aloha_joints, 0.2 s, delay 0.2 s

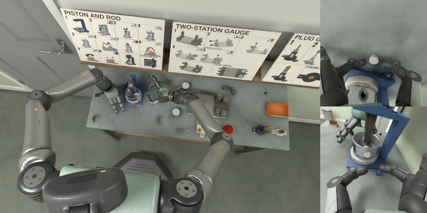R joints 46 34 -76 68 -27 30 106, 589 -22 65, 17 91 -39, 95 -5 30, 23, tips 0 -21 129, 23 102 129, 0 19 131, -23 102 129. L joints 70 31 -100 75 -59 -7 -26, 564 171 6, 3 -13 -99, 93 37 -2, 28, tips 0 23 129, 23 -103 129, 0 -22 131, -23 -102 129. Torso joints 850. Base. Camera 165 -145 1307, 27 3 -96, 12 -99 0
[1.224, 0.539, -1.745, 1.307, -1.037, -0.123, -0.453, 0.22, 0.000, 0.023, 0.129, 0.023, -0.103, 0.129, 0.000, -0.022, 0.131, -0.023, -0.102, 0.129, 0.804, 0.593, -1.323, 1.192, -0.470, 0.523, 1.845, 0.18, 0.000, -0.021, 0.129, 0.023, 0.102, 0.129, 0.000, 0.019, 0.131, -0.023, 0.102, 0.129, 0.850, 0.000, 0.000, 0.000]

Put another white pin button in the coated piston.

[1.224, 0.539, -1.745, 1.307, -1.037, -0.123, -0.453, 0.00, 0.000, 0.017, 0.127, 0.023, -0.102, 0.130, 0.000, -0.010, 0.127, -0.023, -0.101, 0.130, 0.804, 0.593, -1.323, 1.192, -0.470, 0.523, 1.845, 0.18, 0.000, -0.022, 0.129, 0.023, 0.103, 0.129, 0.000, 0.019, 0.131, -0.023, 0.102, 0.129, 0.850, 0.000, 0.000, 0.000]
